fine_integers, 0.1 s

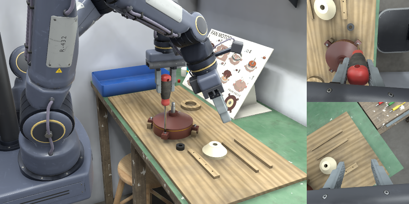R 465 -303 224, 38 -21 -90, -50 -87 -1, 52. L 429 -54 206, 1 1 -100, -99 14 -1, 33. Base. Camera 9 -875 568, 38 83 -41, 91 -42 0
46540,-30283,22412,28598,-7597,6594,5196,42901,-5429,20587,-20583,23622,-4,3263,0,0,0

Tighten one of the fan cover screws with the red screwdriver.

46548,-30314,22407,28589,-7592,6583,5196,43034,-5454,20318,-13594,28279,-45,89,8,-4,1
